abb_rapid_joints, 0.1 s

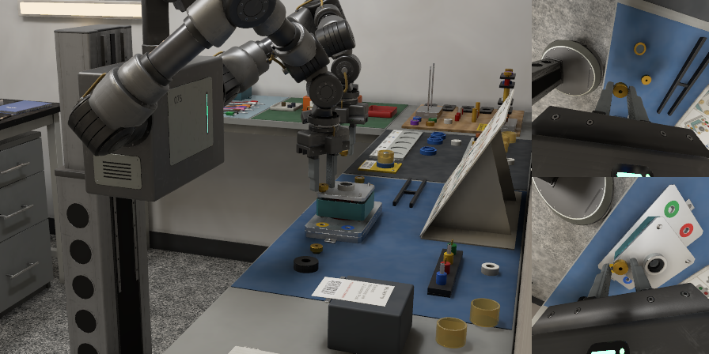R joints 135 -8 -126 106 -37 33 -123, 441 15 102, 0 1 -100, 55 84 0, 34. L joints 133 49 -121 133 -74 22 81, 400 326 103, 0 -1 -100, 100 3 0, 25. Torso joints 578. Base. Camera 908 -1486 566, -36 89 -28, 93 37 0
T_ROB_R: MoveAbsJ [135.3,-7.7,-126.5,105.5,-37.0,33.0,-122.6], vmax, fine, tool0;
T_ROB_R: g_MoveTo 34.5;
T_ROB_L: MoveAbsJ [133.2,49.3,-121.4,132.5,-73.7,21.7,80.7], vmax, fine, tool0;
T_ROB_L: g_MoveTo 25.0;
Set_torso [577.6];
Set_base [0.0,0.0,0.0];

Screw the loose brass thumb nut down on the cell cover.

T_ROB_R: MoveAbsJ [136.8,-8.7,-128.9,105.7,-33.5,33.7,-145.1], vmax, fine, tool0;
T_ROB_R: g_MoveTo 21.5;
T_ROB_L: g_MoveTo 20.1;
Set_base [0.1,0.0,0.0];
